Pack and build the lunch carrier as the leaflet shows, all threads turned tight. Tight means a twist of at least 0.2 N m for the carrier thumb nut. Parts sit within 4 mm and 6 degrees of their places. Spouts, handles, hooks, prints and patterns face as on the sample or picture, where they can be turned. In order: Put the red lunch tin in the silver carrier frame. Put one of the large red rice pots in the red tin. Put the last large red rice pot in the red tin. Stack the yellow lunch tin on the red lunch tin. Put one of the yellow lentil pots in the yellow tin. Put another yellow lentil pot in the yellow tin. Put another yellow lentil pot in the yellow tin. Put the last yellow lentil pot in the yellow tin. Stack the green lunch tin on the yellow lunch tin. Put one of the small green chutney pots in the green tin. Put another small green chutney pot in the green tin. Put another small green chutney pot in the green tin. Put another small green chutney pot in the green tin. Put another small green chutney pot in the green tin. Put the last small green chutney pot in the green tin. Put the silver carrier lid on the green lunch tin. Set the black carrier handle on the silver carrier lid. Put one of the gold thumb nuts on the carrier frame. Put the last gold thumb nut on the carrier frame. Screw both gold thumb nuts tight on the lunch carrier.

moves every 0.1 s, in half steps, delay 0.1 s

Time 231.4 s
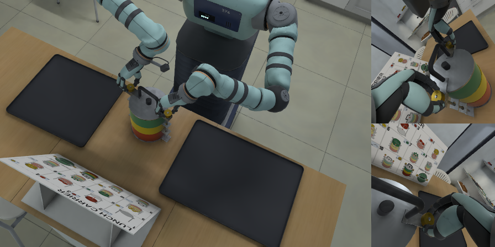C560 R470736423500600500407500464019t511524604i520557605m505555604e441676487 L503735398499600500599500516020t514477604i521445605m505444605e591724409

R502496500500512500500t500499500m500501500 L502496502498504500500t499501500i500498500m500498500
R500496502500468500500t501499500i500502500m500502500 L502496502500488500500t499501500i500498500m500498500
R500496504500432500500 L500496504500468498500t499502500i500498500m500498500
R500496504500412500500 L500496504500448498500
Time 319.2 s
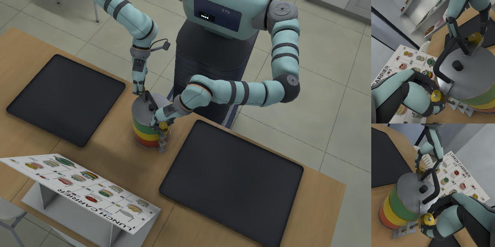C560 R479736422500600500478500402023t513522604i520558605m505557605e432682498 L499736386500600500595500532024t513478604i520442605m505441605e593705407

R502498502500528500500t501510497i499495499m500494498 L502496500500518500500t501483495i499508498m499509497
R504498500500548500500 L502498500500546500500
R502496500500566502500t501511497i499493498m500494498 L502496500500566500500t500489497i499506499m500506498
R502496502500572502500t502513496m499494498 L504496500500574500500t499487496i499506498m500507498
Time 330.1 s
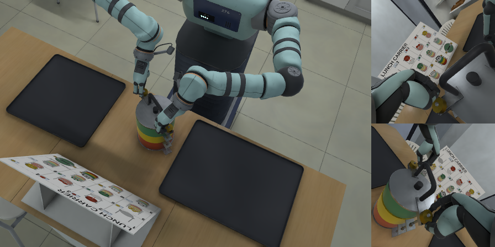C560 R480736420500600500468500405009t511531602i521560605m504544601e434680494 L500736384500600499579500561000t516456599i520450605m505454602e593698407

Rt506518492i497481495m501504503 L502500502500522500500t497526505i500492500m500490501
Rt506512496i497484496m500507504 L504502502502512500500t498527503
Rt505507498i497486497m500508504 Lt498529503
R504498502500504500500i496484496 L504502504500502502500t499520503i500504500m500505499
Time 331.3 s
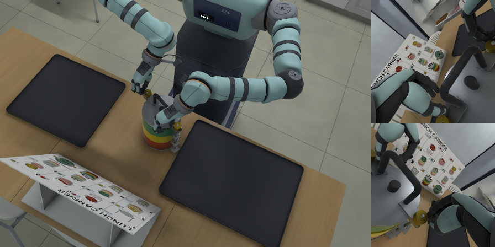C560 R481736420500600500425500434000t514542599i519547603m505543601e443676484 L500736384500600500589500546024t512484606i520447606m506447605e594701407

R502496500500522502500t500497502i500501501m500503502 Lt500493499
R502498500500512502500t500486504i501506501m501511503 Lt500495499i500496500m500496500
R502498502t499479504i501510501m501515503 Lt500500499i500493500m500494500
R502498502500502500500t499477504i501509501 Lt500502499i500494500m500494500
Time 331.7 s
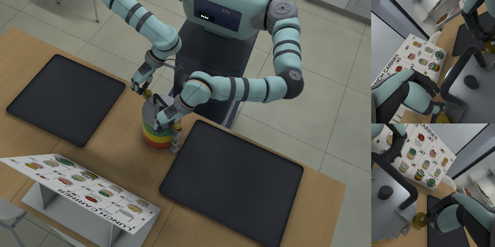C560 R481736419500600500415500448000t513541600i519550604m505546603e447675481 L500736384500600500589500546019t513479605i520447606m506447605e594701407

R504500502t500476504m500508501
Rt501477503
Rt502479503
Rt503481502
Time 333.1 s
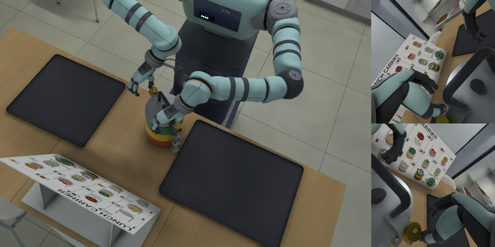C560 R481736420500600500415500448037t512511605i520561605m505561605e447675481 L500736384500600500589500546031t512483604i520438606m506439605e594701407

Rt507504500
Rt507504500
R502496498t507505500 L502496502
R502490498t507505499 L502490502
R502482498t507505499 L502482500
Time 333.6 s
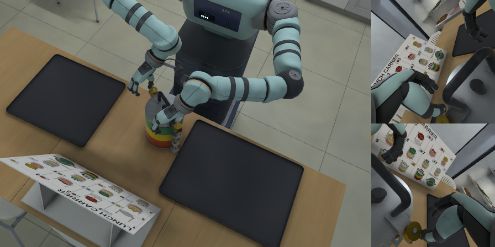C560 R481736420500600500415500448035t512513605i520561605m505561605e447675481 L500736384500600500589500546031t512483604i520438606m506439605e594701407

R502476498t506505499 L502476500
R504472500 L504474502
R504474502 L504478502
R502482502t497499500 L502484502
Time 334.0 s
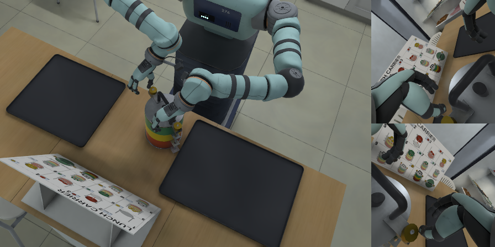C560 R481732420500600500415500448030t517519604i520561605m505561605e447672482 L500732384500600500589500546031t512483604i520438606m506439605e594699407

R500490502t495498500 L500490504
hold
hold
L502496502
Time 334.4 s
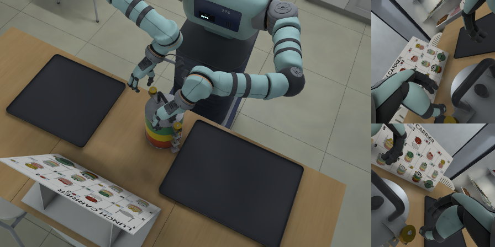C560 R481730420500600500414500448031t514518604i520561605m505561605e448671482 L500730384500600500589500546031t512483604i520438606m506439605e593698407

L504496502
L512498503
L523500507
L539500510
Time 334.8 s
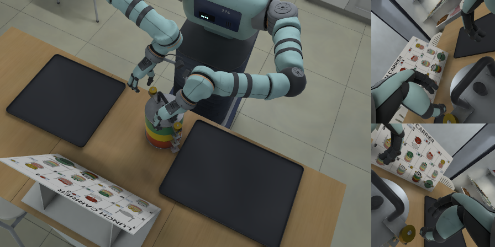C560 R481730420500600500414500448031t513517604i520561605m505561605e448671482 L502730384500600500589500546031t512483604i520438606m506439605e594698407

L547502511
L539502510
L523498507
L510498505
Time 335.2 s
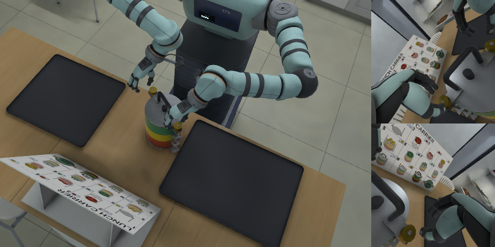C560 R481730420500600500414500448031t513517604i520561605m505561605e448671482 L510731386499600499589501546031t512483604i520438606m506439605e603698407

hold
hold
hold
L502506500
L502516500t500498500i500502500m500502500
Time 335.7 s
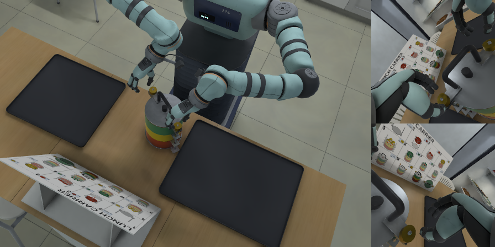C560 R481730420500600500414500448031t513517604i520561605m505561605e448671482 L511731386500600500589500546031t512483604i520438606m506439605e604698407

L502520502t501495499i500503499
L500516502t500499500i500502500
L500508502
hold
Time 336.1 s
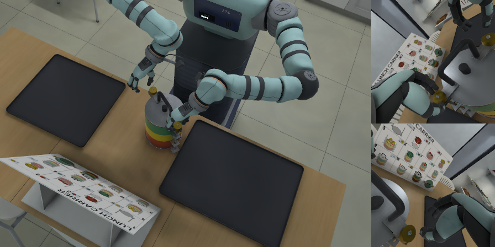C560 R481730420500600500414500448031t513517604i520561605m505561605e448671482 L511735386500600500589500546027t513480604i520441605m506440605e605701407

L502498502
hold
R502498502
R508500503
R516500504
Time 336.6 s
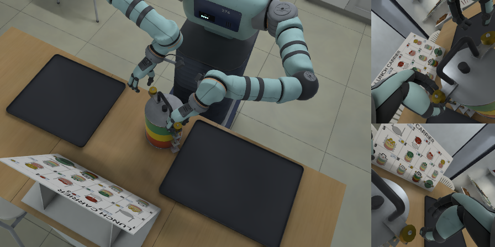C560 R481730420500600500414500448031t513517604i520561605m505561605e448671482 L511736386500600500589500546028t513481604i520441606m506441605e605701407

R529500507
R539502508
R533502508
R521500506
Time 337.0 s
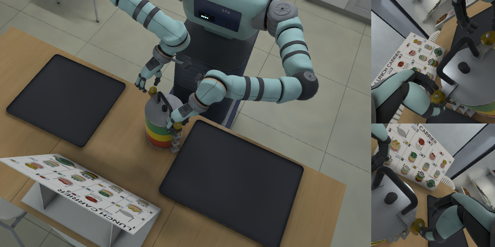C560 R488731421500600500414500448031t513517604i520561605m505561605e451671480 L511736386500600500589500546028t513481604i520441606m506441605e605701407

R510498503
hold
hold
R500506504
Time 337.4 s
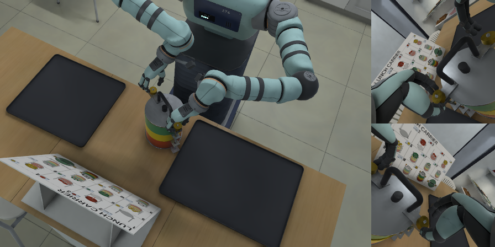C560 R490732421500600500414500448031t513517604i520561605m505561605e452671478 L511736386500600500589500546028t513481604i520441606m506441605e605701407

R500514504t500502501i500498500m500498500
R500518502t500505499i499497499m500497499
R500518502t500501500i500498500m500499500
R500510502
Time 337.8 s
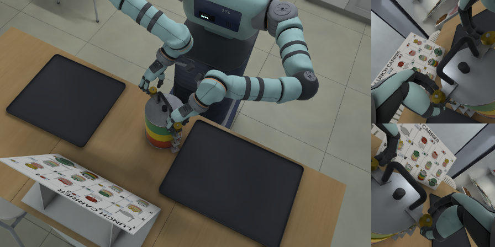C560 R490735421500600500414500448027t513520604i520559605m505559605e452672477 L511736386500600500589500546028t513481604i520441606m506441605e605701407

hold
hold
hold
R500498504500484500500t500501500i500499500m500499500 L500498504500490500500t500499500
R500498504500466500500t500506499i499496499m500497499e472516515 L497498506500478500500
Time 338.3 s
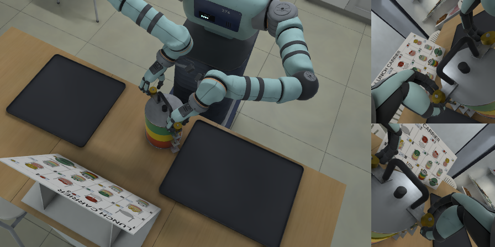C560 R490736421500600500415500447028t513519604i520559605m505560605e452673477 L511736386500600500588500547028t513481604i520441606m506441605e605701407

R500496504500448500500t500501500i500499500m500499500 L497496506500464500500
R500496502498432500500i500501500 L498496504500454500500
R500498504500426498500i500501500 L500496504498450500500
R500496504500428498500t500501500i500497500m500498500 L500496504498452500500t500498500i500504500m500503500
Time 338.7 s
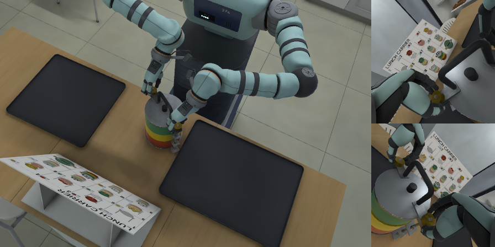C560 R490736421500600500446500416026t513521604i520559605m505559605e444676483 L511736386500600500571500570027t513480604i520441606m506441605e603697407

R500496502498442500500t500503500i500499500m500495500 L500498504500460500500t500496500i500506500m500505500
R500498502498458500500t500504500 L502498502500470500500t500496500i500506500
R502496502500478500500m500501500 L502496502500484500500t500496500i500502500m500499500
Rt500499500i500498499m500499499 L504496502500500500500t501494499i500504499m500503499
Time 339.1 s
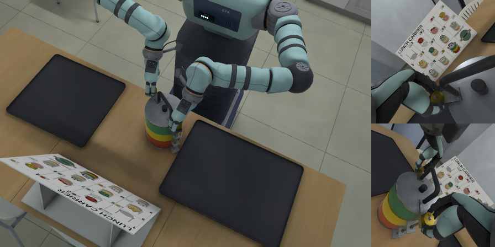C560 R489736421500600500482499402022t513523604i520559606m505556606e436680491 L510736387500600499550501587022t513478605i520445606m506443606e598693408

Rt500510497i499492498m500493497 L504496502500522500500t502482494i499510496m499510496
R502498500500500500500t502522492i498486496m500487495 L504496500500542500500t504472488i498516494m499516493
Rt503530487i498482495m499483493 L506496499500552500500t502477491i498513496m499513495
Ri498484495m499485494 L506496499500554500500t500477491i497512496
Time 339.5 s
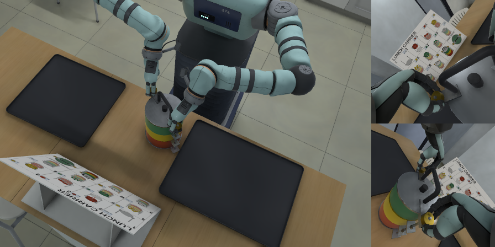C560 R489736421500600500483500401019t512525604i520557605m505555605e436681491 L510736387500600500566500575017t516475604i521447605m505444605e600695407

R504496502t504529487i497484495 L504496498500552500500t498474489i497514495m500513494
L502496498500548500500t497472487i497516494m500514494
Rt505529487 L502496498500542500500t494472487
R502496502 L502496500500534500500t495479492i498513496m500510496
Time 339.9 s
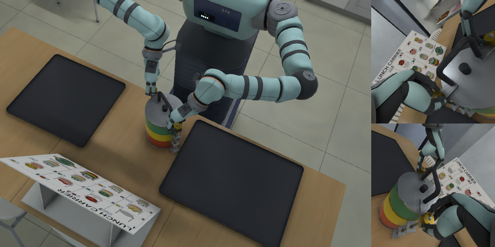C560 R489736421500600500483500401017t512525604i520557605m504553605e436681491 L511736386500600500589500546016t522474603i520446605m504446604e604700407

Rt505526489i498485495m501488494 L502496500500522500500t496493498i499504499m500503499
Rt505528488i498484495m501487494 L502496502500514500500t497501500i500499500m501499500
Rt504527488 Lt496502500m501497500
R502496502500504500500t504528487 L501496506t489497500i500503499m501500500
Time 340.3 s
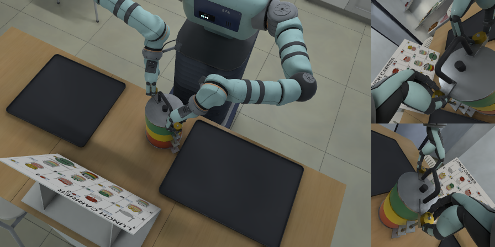C560 R489736421500600500483500401018t513525604i520557605m505553605e436681491 L511736386500600500595500532018t524475603i520444606m504445605e604703407

R504496500500520500500t504529487 Lt491485497i499509498m500507498
R504496500500540500500 L502496504t496476492i498513496m500512496
R504496500500550500500 Lt500475490m500514494
R506496499500550500500 Lt500477491m500513495
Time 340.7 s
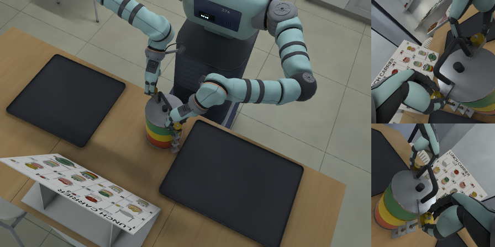C560 R489736421500600500464500407017t512525604i520557605m506554605e438679489 L510736387500600500595500532016t518474604i520446605m505444605e604703407

R504496498500548500500 Lt500480492i499510497
R504496498500546500500 Lm500513495
R504496498500540500500 Lt497481492m500514494
R502496498500532500500t506523491i498488496m499489495 Li498510497
